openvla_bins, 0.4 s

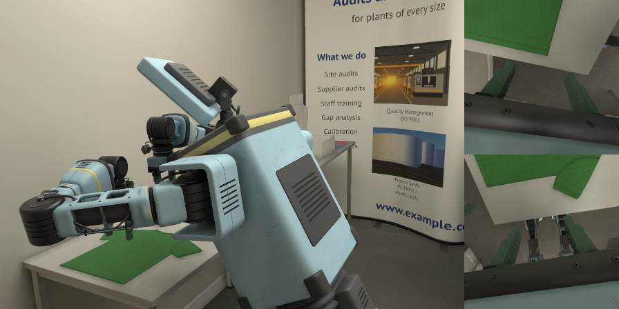R -214 119 1313, 5 98 19, 43 -20 88, 64. L -345 242 1236, 5 98 19, 87 5 -49, 74. Base. Camera 616, -4 -98 -19

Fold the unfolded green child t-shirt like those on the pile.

140 132 145 126 84 120 72 128 138 130 128 128 128 79 128 128 128
